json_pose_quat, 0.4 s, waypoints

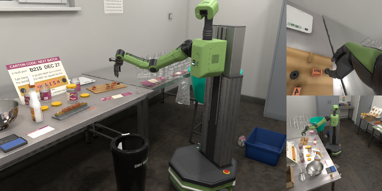R 496 -617 94, 0 -1 -100, -11 -99 1, 30, tips 15 25 124, 23 69 126, 6 70 125, -10 40 66. Base. Camera 1043 1327 614, -35 -87 -33, -93 38 -1
{"arm": {"position": [0.496, -0.617, 0.094], "rotation": [0.005, 0.998, -0.057, 0.001], "gripper": 0.030, "thumb": [0.015, 0.025, 0.124], "index": [0.023, 0.069, 0.126], "middle": [0.006, 0.070, 0.125], "ring": [-0.010, 0.040, 0.066]}, "base": [0.000, 0.000, 0.000]}

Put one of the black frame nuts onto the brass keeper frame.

{"arm": {"position": [0.485, -0.624, 0.048], "rotation": [0.003, 0.996, -0.091, -0.002], "gripper": 0.031, "thumb": [0.015, 0.024, 0.125], "index": [0.023, 0.069, 0.125], "middle": [0.006, 0.071, 0.125], "ring": [-0.010, 0.040, 0.067]}}
